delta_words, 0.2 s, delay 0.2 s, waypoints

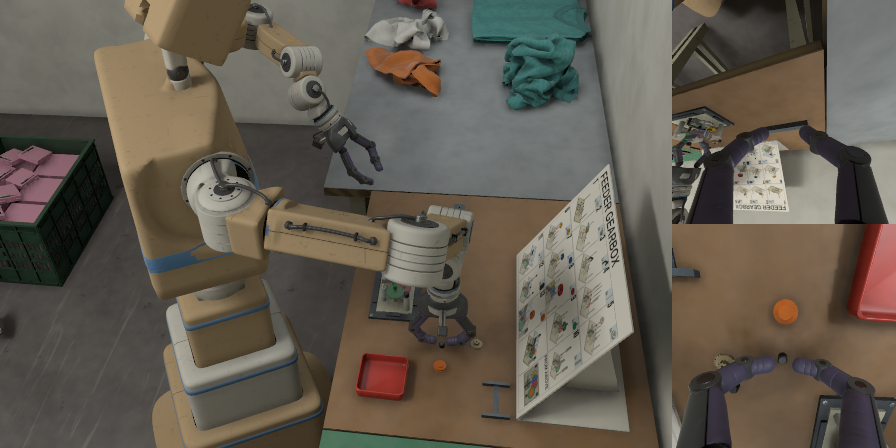R 127 1189 971, 0 100 0, -99 0 16, 17, tips 0 -17 130, 0 16 131. L 12 1088 1395, 58 76 -28, 43 0 90, 35, tips 0 26 146, 0 -25 147. Base. Camera 1196, -4 66 75, 100 7 0

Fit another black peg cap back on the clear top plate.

R down 2 near 1 ccw 1 close 8t500506500i500495500 L right 0 tipaway 0 close 1t500500500i500500500 B501500501
